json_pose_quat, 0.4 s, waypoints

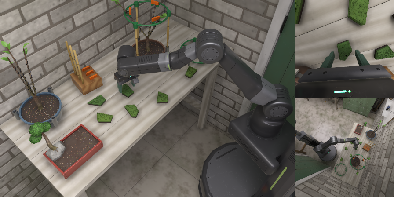R 529 511 47, 13 1 -99, -11 99 0, 66. Base. Camera -382 863 1062, 59 -30 -75, -48 -88 -2
{"arm": {"position": [0.529, 0.511, 0.047], "rotation": [0.064, -0.054, 0.996, 0.002], "gripper": 0.066}, "base": [0.000, 0.000, 0.000]}

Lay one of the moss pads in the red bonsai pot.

{"arm": {"position": [0.441, 0.407, 0.064], "rotation": [-0.001, 0.175, 0.985, 0.000]}}
